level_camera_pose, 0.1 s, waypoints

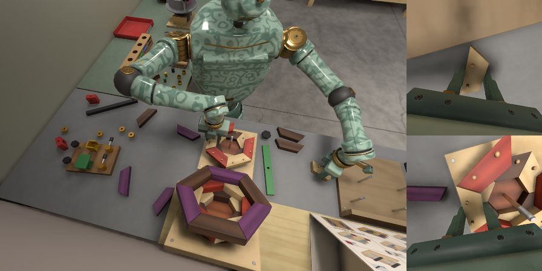R 36 701 390, 1 100 1, 97 -1 -24, 36. L 488 768 270, -1 100 0, -66 -1 -75, 39. Base. Camera 790, -1 87 50, 100 1 0
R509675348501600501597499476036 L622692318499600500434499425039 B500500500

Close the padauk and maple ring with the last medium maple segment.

R509678348499600501597501478000 L622692318499600499434499425027 B499500500
